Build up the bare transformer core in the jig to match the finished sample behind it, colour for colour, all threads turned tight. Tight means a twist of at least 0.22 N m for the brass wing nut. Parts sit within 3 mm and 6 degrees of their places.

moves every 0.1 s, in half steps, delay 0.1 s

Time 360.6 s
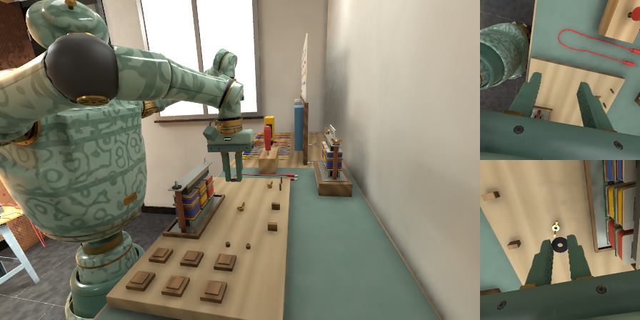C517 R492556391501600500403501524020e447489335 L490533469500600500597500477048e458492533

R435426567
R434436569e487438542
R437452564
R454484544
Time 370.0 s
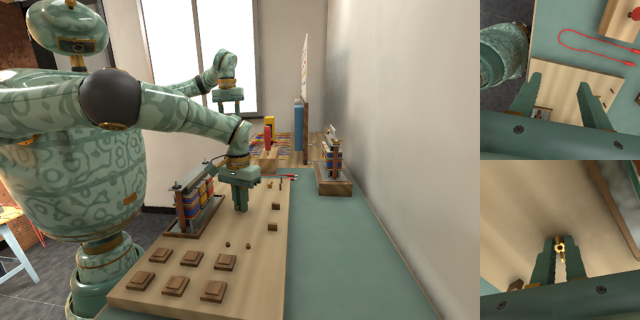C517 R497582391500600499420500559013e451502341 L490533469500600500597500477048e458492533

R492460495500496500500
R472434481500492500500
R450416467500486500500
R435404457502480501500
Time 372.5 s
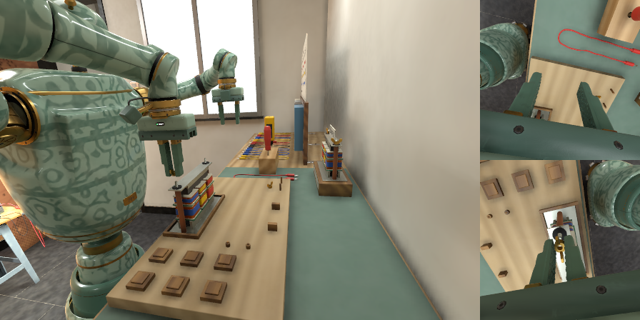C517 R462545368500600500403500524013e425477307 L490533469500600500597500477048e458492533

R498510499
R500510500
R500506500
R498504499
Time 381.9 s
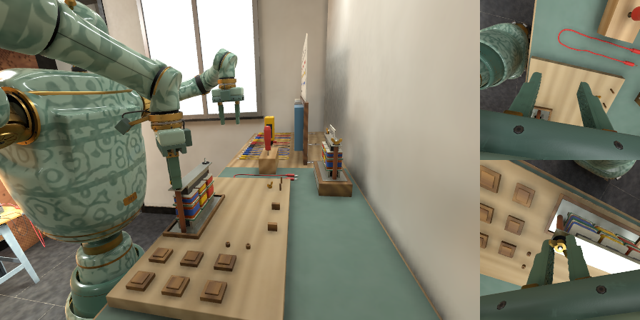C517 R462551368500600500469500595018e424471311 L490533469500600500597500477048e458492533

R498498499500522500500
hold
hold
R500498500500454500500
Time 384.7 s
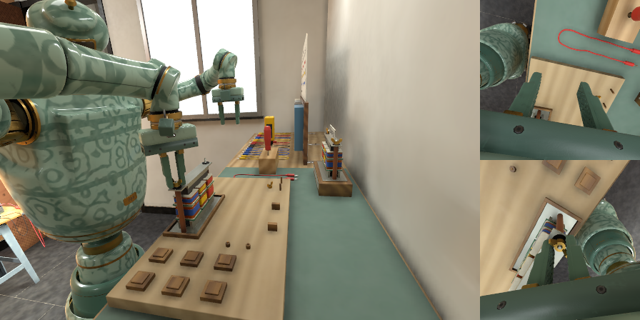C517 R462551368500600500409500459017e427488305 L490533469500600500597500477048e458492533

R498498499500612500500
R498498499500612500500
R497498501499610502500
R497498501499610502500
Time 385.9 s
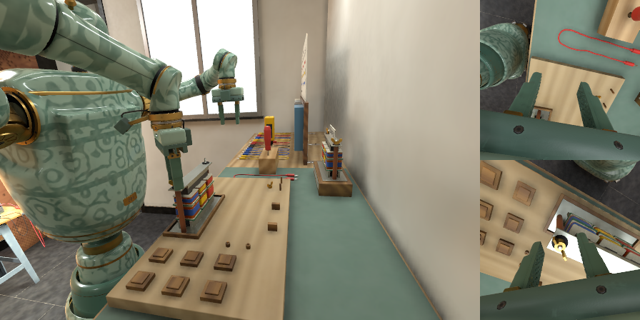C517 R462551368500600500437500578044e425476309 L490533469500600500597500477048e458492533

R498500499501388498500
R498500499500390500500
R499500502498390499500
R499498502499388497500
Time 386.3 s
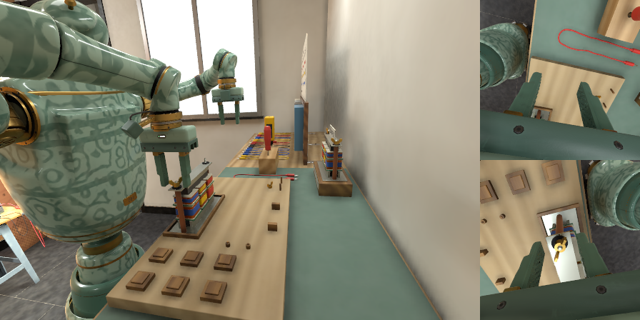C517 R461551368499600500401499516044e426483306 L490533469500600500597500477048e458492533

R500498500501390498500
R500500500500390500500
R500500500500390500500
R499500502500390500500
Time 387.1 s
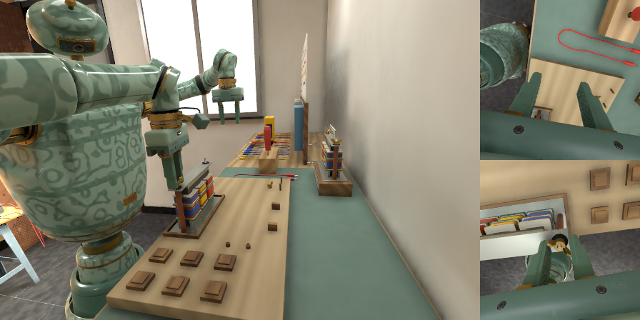C517 R461551368500600500504500400017e429501304 L490533469500600500597500477048e458492533

R499500502500566500500
R499498502500604500500
R498498499500610500500
R498498499499612502500
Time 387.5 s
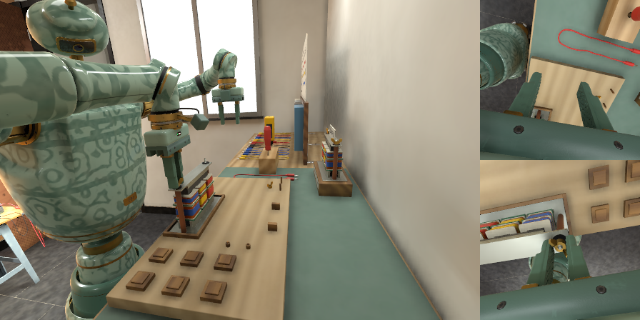C517 R462551368500600500470500405018e428497304 L490533469500600500597500477048e458492533

R498498499499612502500
R498498499500612500500
R498498499500610500500
R498498499499610502500
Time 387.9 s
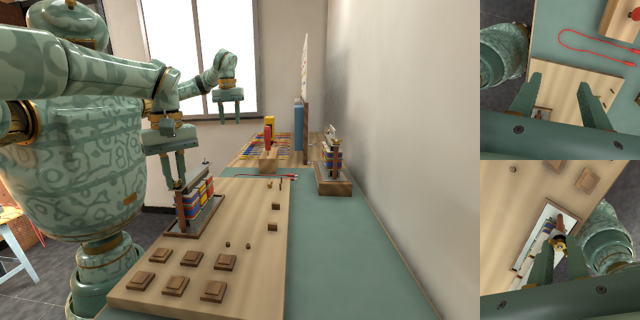C517 R462551368500600500405500469018e427486305 L490533469500600500597500477048e458492533

R498498499499610502500
R498498499500610500500
R497498501500612500500e492454516
R497500501499612502500
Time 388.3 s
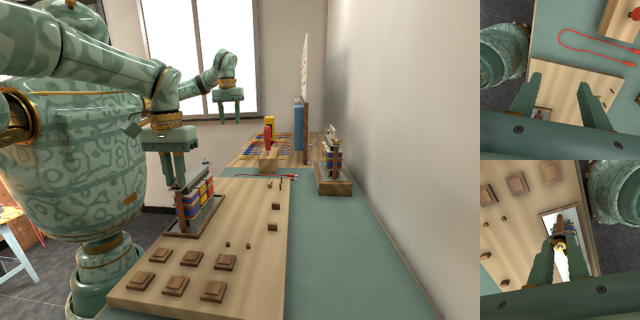C517 R462551368500600500413500550017e425478308 L490533469500600500597500477048e458492533

R497500501499612502500
R499498502500610500500
R500498500500594500500
R498498499500518500500
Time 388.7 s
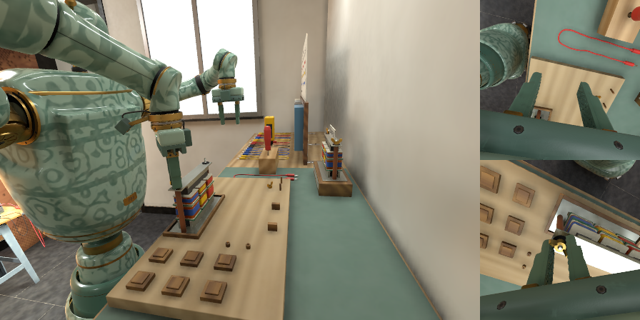C517 R462551368500600500469500595018e424471311 L490533469500600500597500477048e458492533

R498498499500436500527
R500498500501396498500
R500500500501388498500
R498500499500388500500
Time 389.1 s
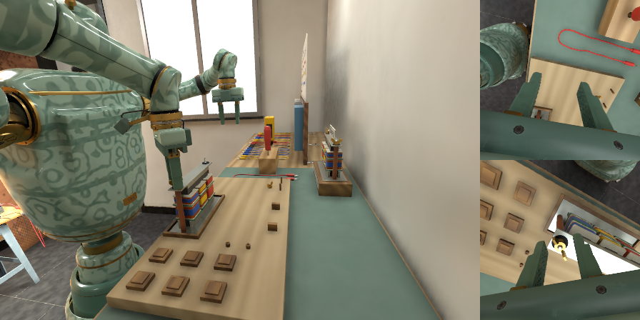C517 R462551368500600500446500584045e425474310 L490533469500600500597500477048e458492533

R499500502500388500500
R500500500500388500500
R500500500500390500500
R500498500501390498500
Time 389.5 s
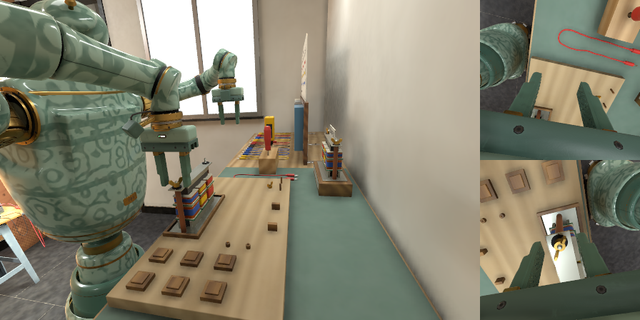C517 R462551368499600500400499505045e427485306 L490533469500600500597500477048e458492533

R498498499501390498500
R498500499499390497500
R499500502499388497500
R499500502500390500500
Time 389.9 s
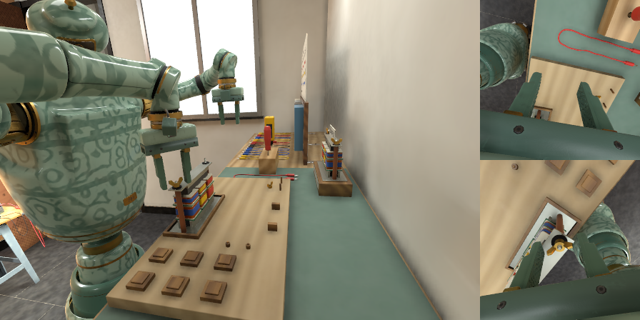C517 R462551368500600500430500429045e428493304 L490533469500600500597500477048e458492533

R497500501500390500473
R500500500501390498500
R500500500501396498500
R500500500498436499500
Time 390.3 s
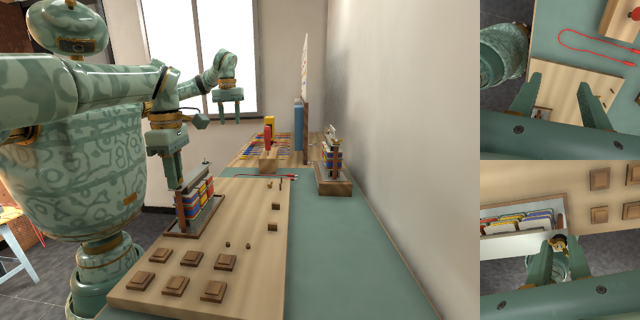C517 R462551368500600501505501400018e429501304 L490533469500600500597500477048e458492533

R498498499498478499500
R497498501
hold
hold
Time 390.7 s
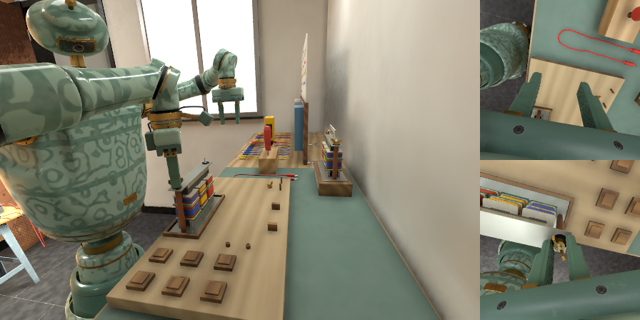C517 R462551368500600500524500403018e429502304 L490533469500600500597500477048e458492533

R500500500
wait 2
R499500502500546500500
R499500502500592500500
R498498499500610500500
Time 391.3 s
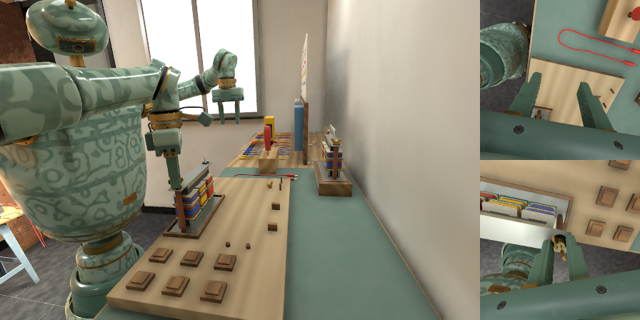C517 R462551368500600500510500401018e429501304 L490533469500600500597500477048e458492533

R498498499502612501500
R498498499500610500497
R498498499499610502496
R498498499499612502500
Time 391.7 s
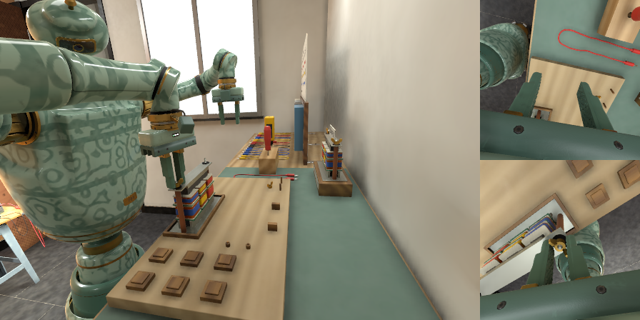C517 R462551368500600500426500433014e427491304 L490533469500600500597500477048e458492533

R498498499500612500503
R498498499500610500500
R500498500500610500500
R500498500499612502500
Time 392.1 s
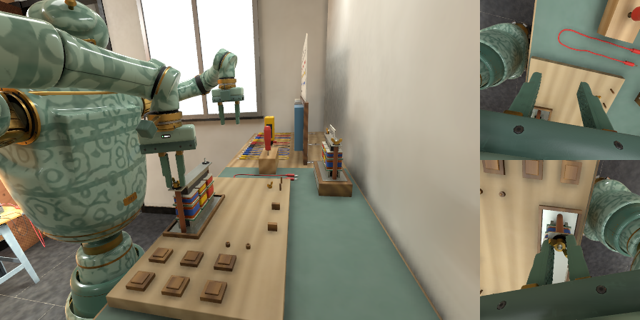C517 R462551368500600500401500510018e426482306 L490533469500600500597500477048e458492533

R498498499499610502497
R497498501500610500509e491452518
R499498502500610500500
R499498502500610500500
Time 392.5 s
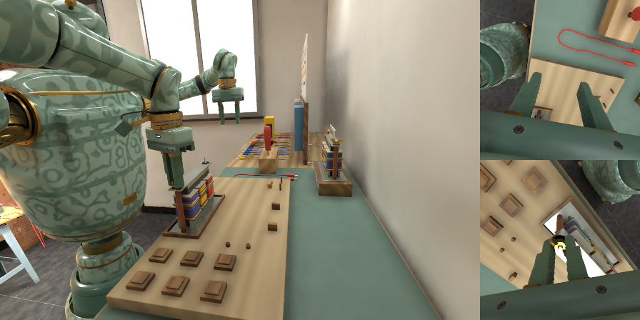C517 R462551368500600500433500574016e425475309 L490533469500600500597500477048e458492533

R498498499500596500500
R498498499500518500500
R498498499500434500527
R500500500500396500500
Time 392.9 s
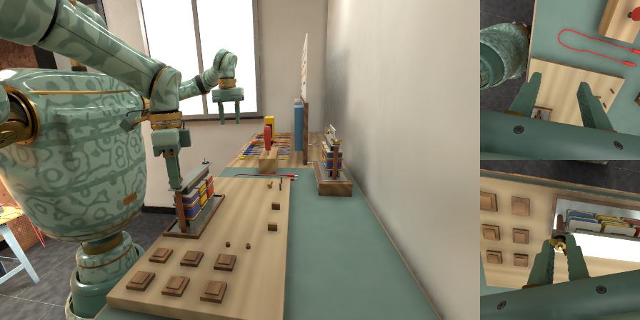C517 R462551368500600500481500598017e424469312 L490533469500600500597500477048e458492533

R500500500500388500500
R500500500500388500500
R498500499501390498500
R498500499501390498500
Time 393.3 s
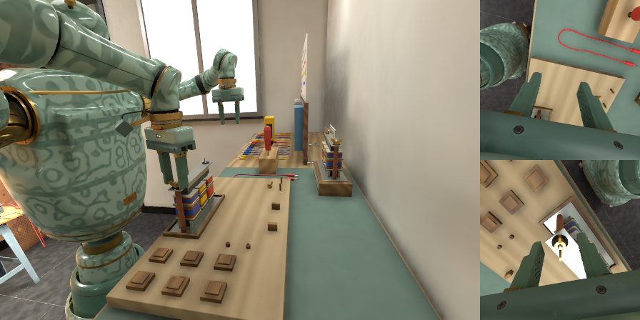C517 R462551368500600500416500554044e426478308 L490533469500600500597500477048e458492533

R500500500500390500500
R499498502498390499500
R499498502501390498500
R498500499501388498500
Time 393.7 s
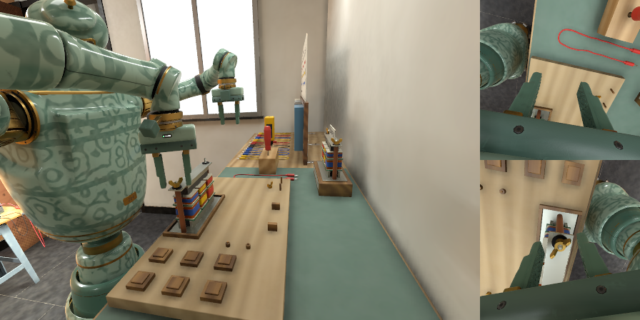C517 R462551368500600500403500474044e427487305 L490533469500600500597500477048e458492533

R498500499500388500500
R500500500498390499500
R499500502499390497473
R499500502501390498500
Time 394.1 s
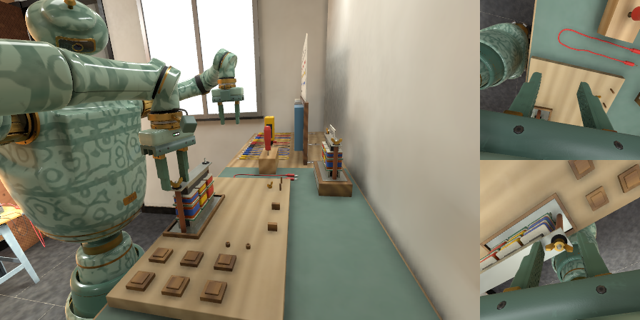C517 R462551368500600500465500407044e428497304 L490533469500600500597500477048e458492533

R498500499500404500500
R498500499500482500500
R499500502500566500500
R499498502500604500500
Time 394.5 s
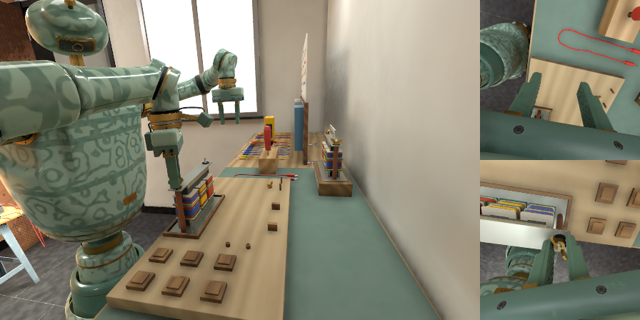C517 R461551368500600500500500400017e428499304 L490533469500600500597500477048e458492533

R500498500500612500500
R500498500500612500500
R498498499499610502500
R498498499499610502500
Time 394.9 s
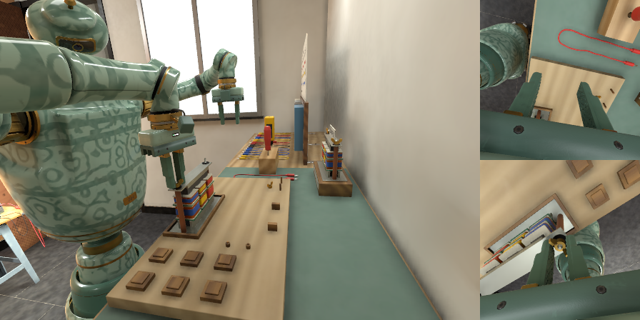C517 R462551368500600500433500426018e428492304 L490533469500600500597500477048e458492533

R498498499500612500500
R498498499500612500500
R498498499500610500500
R498498499499612502500
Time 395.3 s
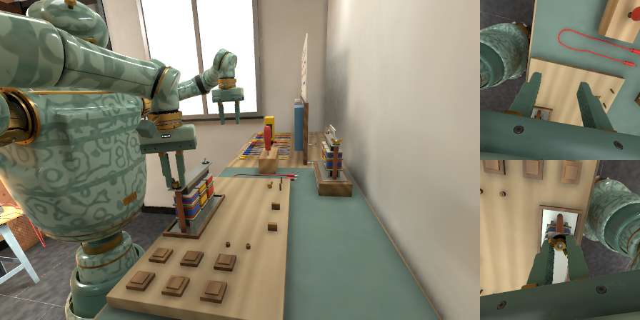C517 R462551368500600500400500500017e426484306 L490533469500600500597500477048e458492533

R497500501499612502500
R499500502500612500500
R499498502500610500500
R498498499502610501500e490454522
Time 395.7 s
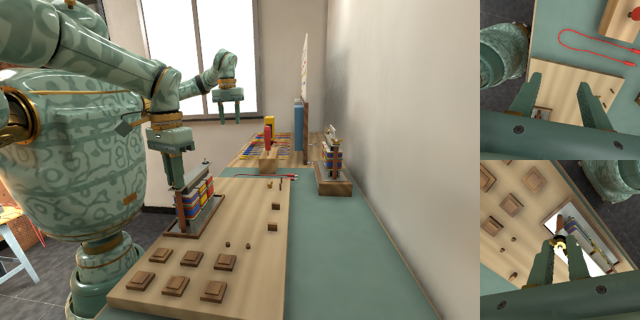C517 R462551368500600500433500574017e425476309 L490533469500600500597500477048e458492533

R498498499502596501500
R498498499500518500500
R500498500500434500527
R500498500500394500500
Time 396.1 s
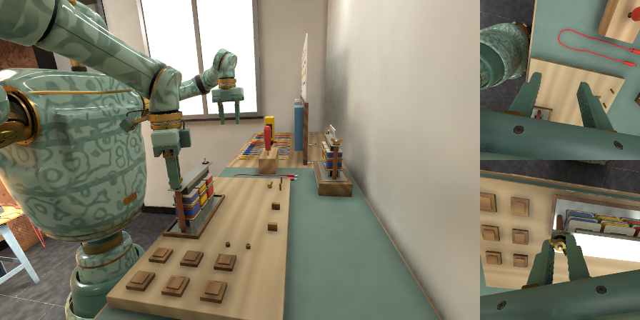C517 R461551368500600500482500598017e424469312 L490533469500600500597500477048e458492533

R500500500499388497500
R500500500501390498500
R497500501500388500500
R498500499498388499500
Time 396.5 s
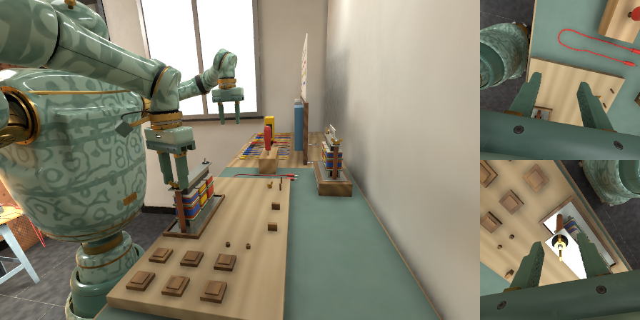C517 R462551368500600501416500554044e425478308 L490533469500600500597500477048e458492533

R500500500499390497500
R500498500501390498500
R498498499500390500500
R497500501500390500500
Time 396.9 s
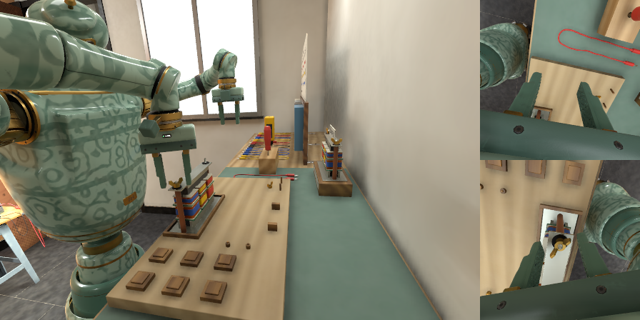C517 R462551368500600500404500474044e427487305 L490533469500600500597500477048e458492533

R499500502500390500500
R500500500501390498500
R500500500501388498473
R498500499499388497500
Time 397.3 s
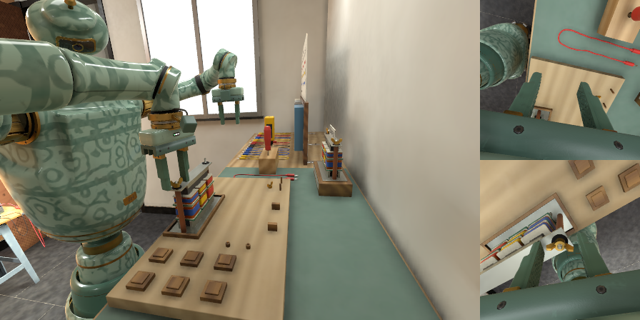C517 R462551368500600501454500411044e428495304 L490533469500600500597500477048e458492533

R499500502498406499500
R500500500500484500500
R500500500500566500500
R498498499500604500500
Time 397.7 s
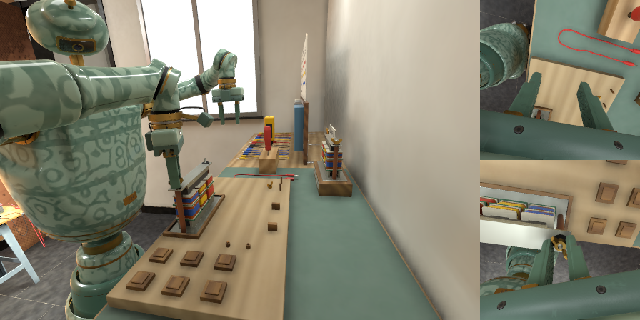C517 R462551368500600500508500400017e429500304 L490533469500600500597500477048e458492533

R497498501500610500500
R498498499500612500497
R498498499500612500509
R498498499499612502500
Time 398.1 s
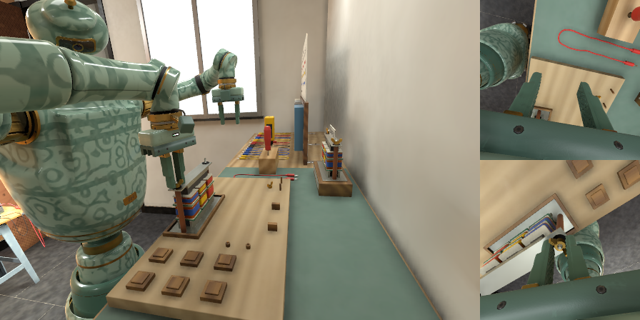C517 R462551368500600500426500433015e427490304 L490533469500600500597500477048e458492533

R498498499499610502500
R500498500500610500500
R498498499500612500500
R498498499500612500500
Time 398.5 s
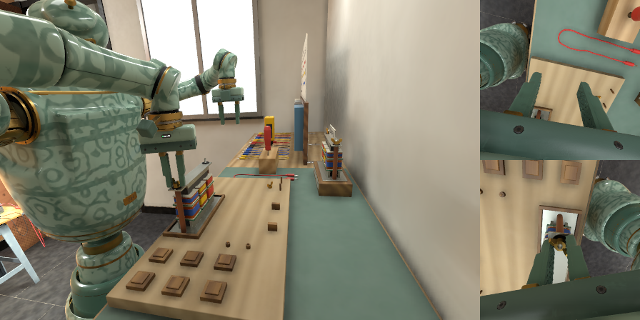C517 R462551368500600500400500500017e426484306 L490533469500600500597500477048e458492533

R497500501499610502500
R499500502501610503500
R499498502502612501500
R498498499500612500500
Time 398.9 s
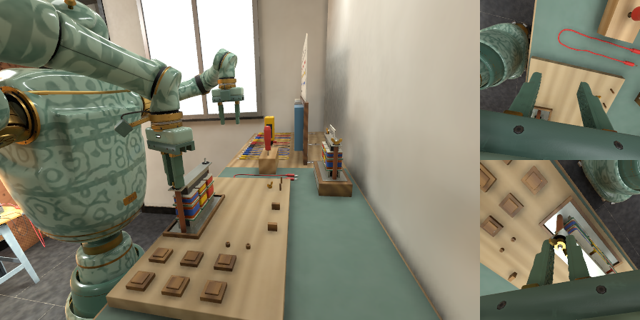C517 R462551368500600500441499581017e425474310 L490533469500600500597500477048e458492533

R498498499500604500500
R500498500500564500500
hold
R500498500500502500500
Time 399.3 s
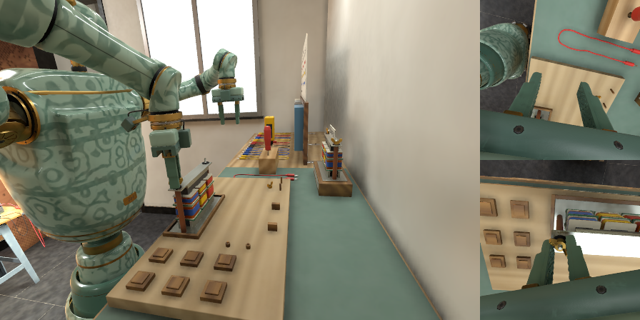C517 R462551368500600500496500600017e424469312 L490533469500600500597500477048e458492533

hold
R500498500500500500517
hold
hold
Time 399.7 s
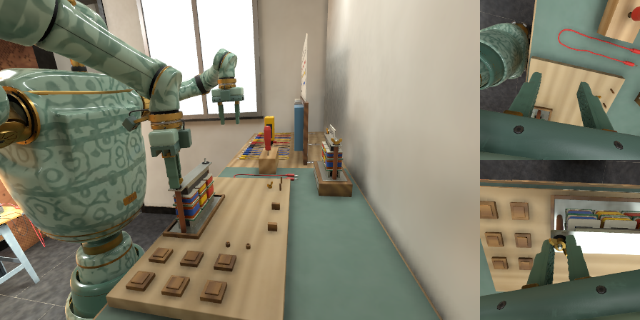C517 R462551368500600500497500600031e424469312 L490533469500600500597500477048e458492533

hold
R497500501
hold
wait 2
R500476500 L512512482500506500500
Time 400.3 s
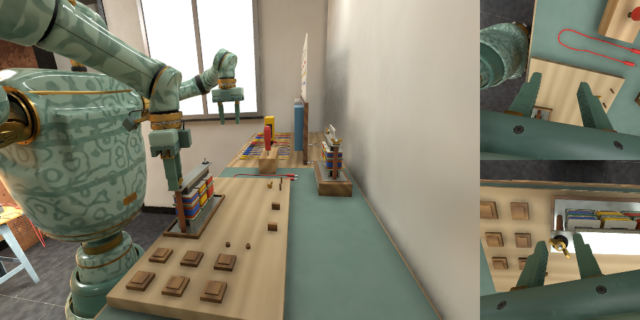C517 R462551368500600500497500600034e424469312 L490533469500600500597500477048e458492533

R499452494500496500500 L528528461500512500490
R495436471500482500500 L547544440500518500500
R491432441500464500507 L559558421501522498483
R486440412500446500500 L562566412499526497500
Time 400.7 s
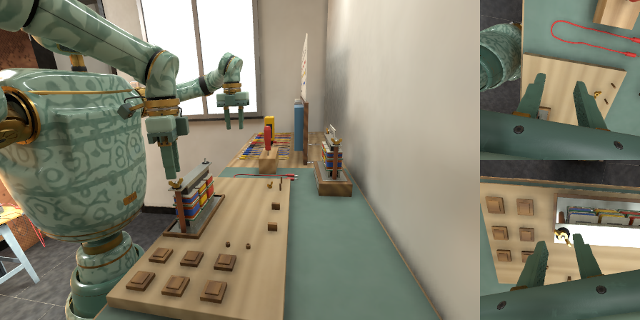C517 R461542366500600500492500600034e419466310 L496539462499600500595501469038e465494526

R483454394500434500508 L565568411499526497500
R480464384498426499500e423538438 L564574413498526499500
R479470381497424501500e425544444 L563578415498526499500
R479476381497424501500e431550452 L559580421498524496500
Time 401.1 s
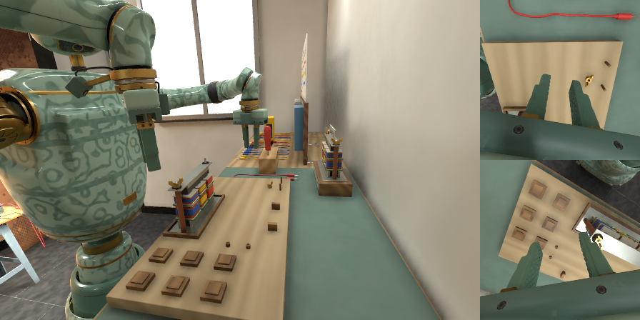C517 R458531344501600501448499585049e403472296 L510554443498600500587501451026e477504507

R481484380497424501500 L552580431498520496500
R480496384497426501500 L534568455498514496500
R482508395497434501500 L516550479
R487522432497456501500 L506528494
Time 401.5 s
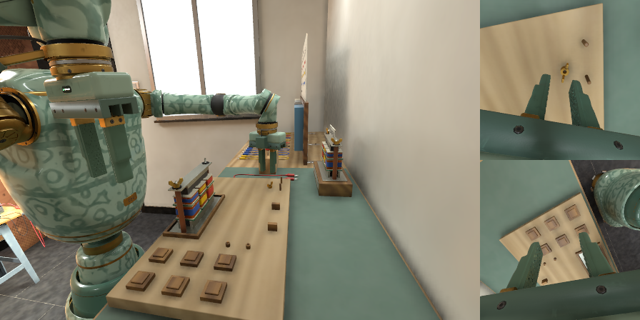C517 R453528319500600501410500544049e389484287 L520571429498600500579501439026e481515489

R493530467497478501500
R498522489 L499500502501500498500
hold
hold
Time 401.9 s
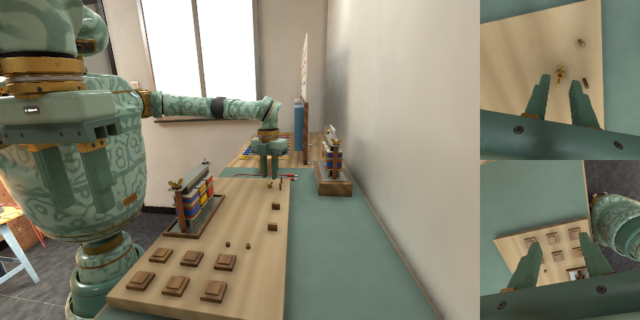C517 R452533309500600500403500524049e385490285 L521575428500600500579500438026e481518488

hold
L500502500
L500506500
L500510500
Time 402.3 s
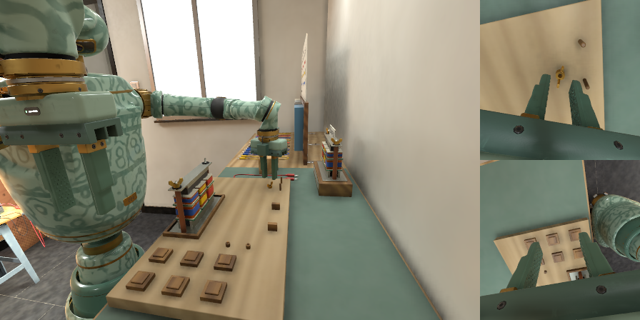C517 R452533309500600500403500524049e385490285 L521575428500600500579500438026e481518488

L500510500
L500510500
L498510499
L498510499
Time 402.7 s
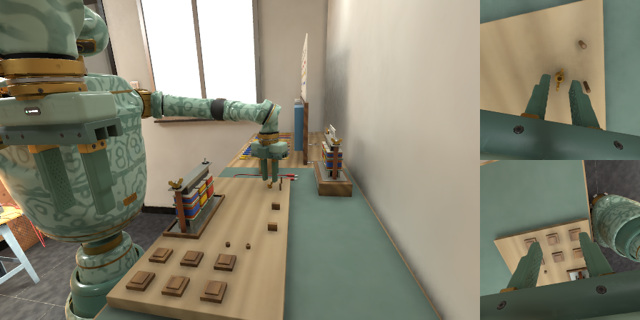C517 R452533309500600500403500524049e385490285 L521577428500600500579500438026e481519488

L500510500
L499510502
L499510502
L500510500500502500500
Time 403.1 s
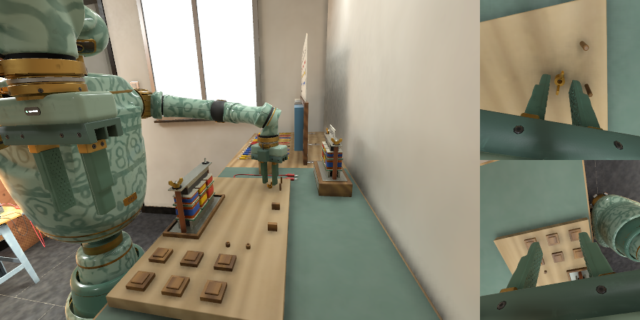C517 R452533309500600500403500524049e385490285 L521580428500600500579500438026e480521488

L500510500
L498512499
L497512501
L499510502
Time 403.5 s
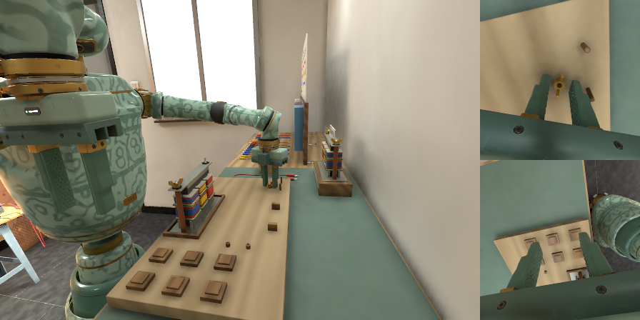C517 R452533309500600500403500524049e385490285 L521583428500600500578500438026e480522487

L500508500
L500508500
L500500500
hold
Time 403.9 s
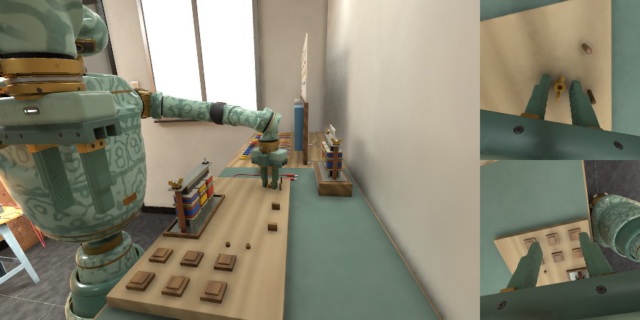C517 R451533309500600500403500524049e385490285 L521583428500600500578500438026e480523487

hold
hold
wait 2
L500500500498500499481
hold
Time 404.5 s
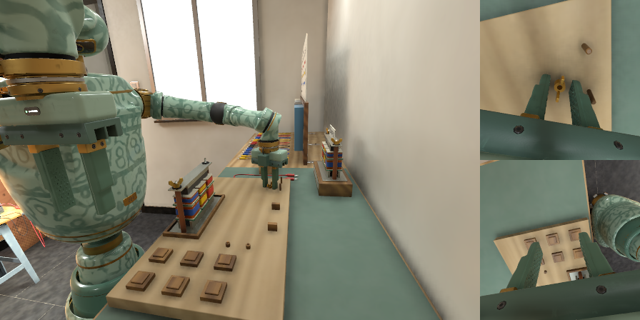C517 R452533309500600500403500524049e385490285 L521583428500600500578500438027e480523487

hold
hold
hold
hold
L497484501
